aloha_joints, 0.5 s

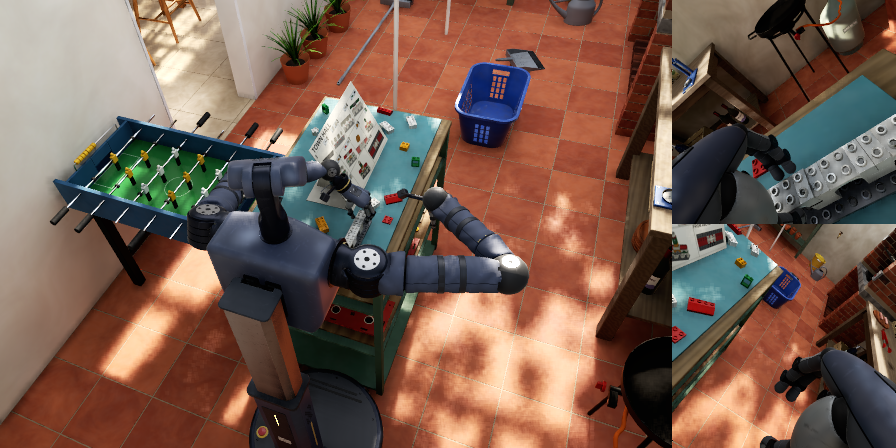R joints 93 77 -100 128 -125 63 -120, 480 -300 1114, 0 0 -100, 100 0 0, 44, tips 15 17 124, 24 77 126, 6 76 125, -10 40 66, -21 39 59. L joints 65 20 -86 72 96 -50 -48, 544 -17 946, 1 -1 -100, -3 100 -1, 35, tips 15 -21 124, 25 -70 125, 7 -71 125, -10 -43 56, -22 -42 51. Torso joints 838. Base. Camera -663 -514 2437, 59 29 -76, 37 -93 -7
[1.140, 0.352, -1.496, 1.257, 1.677, -0.875, -0.834, 0.36, 0.015, -0.021, 0.124, 0.025, -0.070, 0.125, 0.007, -0.071, 0.125, -0.010, -0.043, 0.056, -0.022, -0.042, 0.051, 1.626, 1.338, -1.739, 2.225, -2.187, 1.100, -2.087, 0.46, 0.015, 0.017, 0.124, 0.024, 0.077, 0.126, 0.006, 0.076, 0.125, -0.010, 0.040, 0.066, -0.021, 0.039, 0.059, 0.838, 0.000, 0.000, 0.000]

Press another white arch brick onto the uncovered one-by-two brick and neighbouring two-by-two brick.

[1.172, 0.424, -1.494, 1.292, 1.729, -0.912, -0.869, 0.59, 0.015, -0.010, 0.124, 0.024, -0.082, 0.125, 0.006, -0.083, 0.125, -0.010, -0.041, 0.063, -0.022, -0.040, 0.058, 1.626, 1.338, -1.739, 2.226, -2.187, 1.099, -2.087, 0.46, 0.015, 0.017, 0.124, 0.024, 0.077, 0.126, 0.006, 0.076, 0.125, -0.010, 0.040, 0.066, -0.021, 0.039, 0.060, 0.838, 0.000, 0.000, 0.000]
